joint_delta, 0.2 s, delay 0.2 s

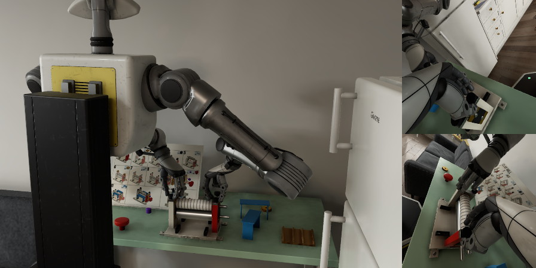R joints 3 56 -31 132 62 -62 -26, 405 -234 150, 0 -1 -100, 26 96 -1, 30, tips 15 27 134, 26 73 135, 7 74 135, -11 44 71. L joints 28 21 -59 121 53 -78 -25, 370 -68 150, 0 1 -100, 27 96 1, 30, tips 15 -28 134, 26 -74 135, 6 -73 135, -11 -44 71. Torso joints 924. Base. Camera -945 -720 707, 91 37 -21, 38 -93 1

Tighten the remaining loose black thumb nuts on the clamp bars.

R647511442407720415224501t500499500m500500500r500500500 L416473523525286500703501t500500500i500500500r500500500 B500500500
